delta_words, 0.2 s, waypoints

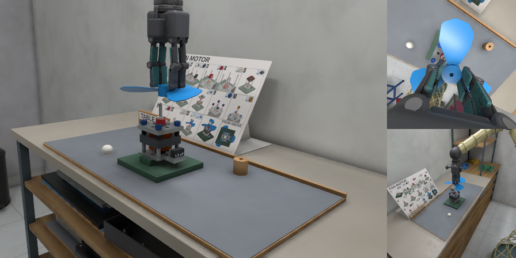R -55 96 794, 1 100 -1, 83 -1 -56, 40. Camera 326, 1 26 97, 100 -3 0

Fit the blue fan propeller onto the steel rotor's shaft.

R left 16 down 8 away 22 tipaway 1 ccw 10 close 5
